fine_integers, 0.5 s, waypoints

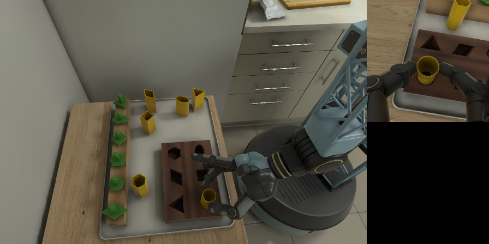R 680 90 93, 74 -17 -65, -19 -98 3, 31, tips 0 -29 175, 30 107 171, 0 26 178, -30 95 176. Camera 844 246 709, -25 -53 -81, -92 40 2
68030,8986,9269,27453,-2511,12642,3101,0,-2878,17517,3034,10707,17094,0,2553,17766,-3034,9497,17589

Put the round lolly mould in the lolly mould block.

68030,8990,9349,27453,-2510,12627,3940,0,-3513,17528,3034,10979,16951,0,3140,17775,-3034,9978,17348
